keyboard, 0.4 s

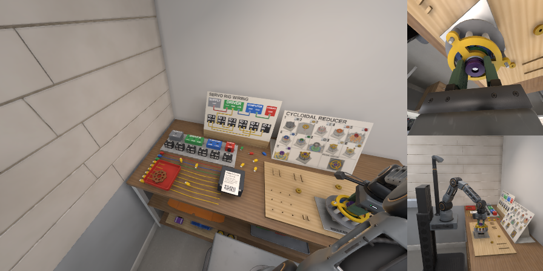R 586 568 223, 0 100 0, 63 0 78, 35. Base. Head 18 42. Camera 697, 0 67 74, 100 0 0

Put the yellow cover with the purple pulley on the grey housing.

> z15
